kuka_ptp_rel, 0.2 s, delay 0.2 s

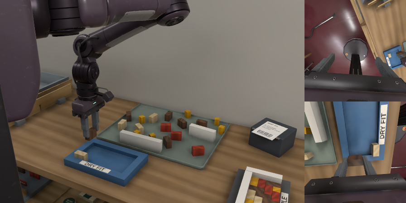R joints 81 86 -115 125 -62 -20 94, 287 -340 949, 0 0 -100, -52 85 0, 39. L joints 161 11 -133 120 -34 49 -163, 373 42 1257, 0 0 -100, 0 -100 0, 110. Torso joints 877. Base. Camera -606 -36 1470, 78 -48 -41, -52 -86 1

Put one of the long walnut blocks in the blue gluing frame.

R: PTP_REL {A1 -0.07, A2 -0.03, A3 -0.02, A4 0.30, A5 -0.03, A6 -0.21, A7 0.28}
R: GRIP(34.6)
